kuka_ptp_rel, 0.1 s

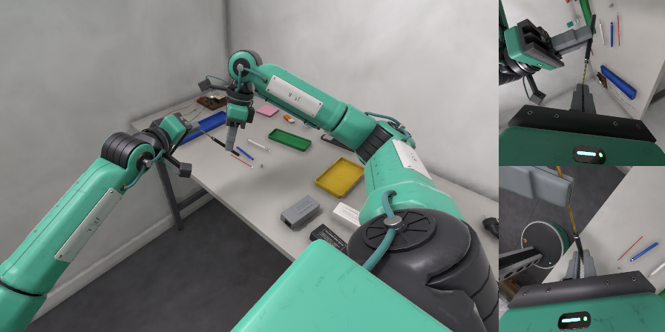R joints 49 65 -32 100 -87 103 -18, 546 -419 161, 0 31 -95, 74 -64 -21, 8. L joints 63 -9 -65 77 -130 35 -120, 610 -356 218, 32 -91 -26, 47 39 -79, 1. Torso joints 554. Camera 115 -63 573, 53 -53 -66, -71 -71 0

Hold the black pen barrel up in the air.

R: GRIP(0.3)
L: PTP_REL {A1 -0.10, A2 -0.08, A3 -0.03, A4 0.06, A5 -0.26, A6 0.03, A7 0.16}
L: GRIP(0.0)
